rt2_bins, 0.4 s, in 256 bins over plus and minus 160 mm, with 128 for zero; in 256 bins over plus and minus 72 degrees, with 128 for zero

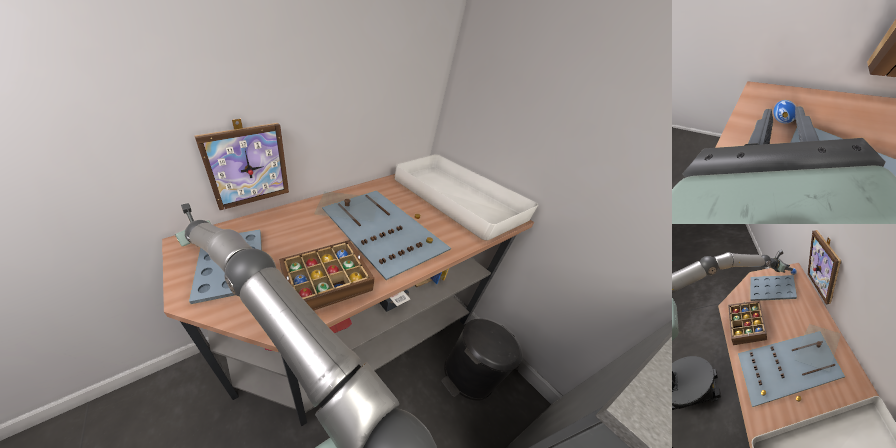R 920 231 68, 81 20 -55, 25 -97 2, 32. Camera 8 109 704, 69 -37 -62, -47 -88 0

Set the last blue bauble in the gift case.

0 136 130 119 128 128 128 180
